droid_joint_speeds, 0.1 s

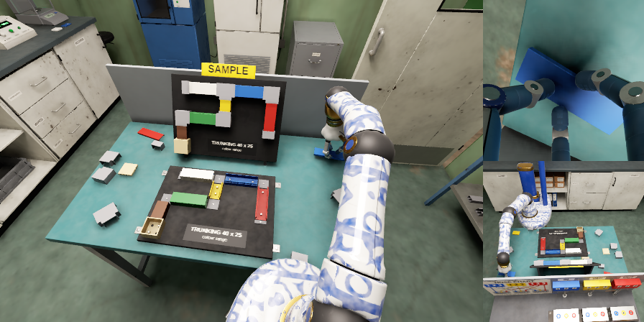R joints 15 64 21 47 -34 75 -74, 677 -138 900, -4 -24 -97, 19 95 -24, 29, tips 0 -18 143, 23 8 146, -23 9 146. Torso joints 532. Base. Camera 18 160 1553, 65 8 -76, 12 -99 0

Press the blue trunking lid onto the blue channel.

[-0.01, -0.50, 0.05, 0.60, 0.05, -0.06, 0.13, 0.90, 0.000, 0.000, 0.000, 0.000, 0.000, 0.000, 0.000, 0.000, 0.000, -0.001, 0.000, 0.000, 0.00]
